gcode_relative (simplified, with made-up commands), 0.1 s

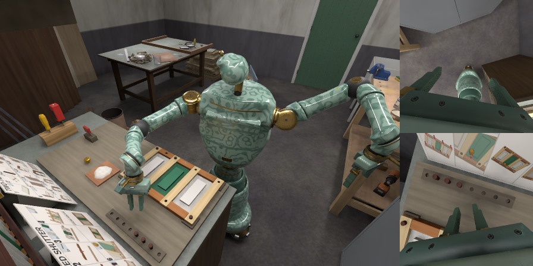R 635 -263 107, 32 10 -94, 27 -96 -1, 28. L 283 537 218, 0 0 -100, 70 -71 0, 110. Base. Camera 978 119 827, -75 -26 -61, -34 94 1

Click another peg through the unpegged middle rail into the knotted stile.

T1 G91 G1 X19.3 Y8.9 Z-3.2
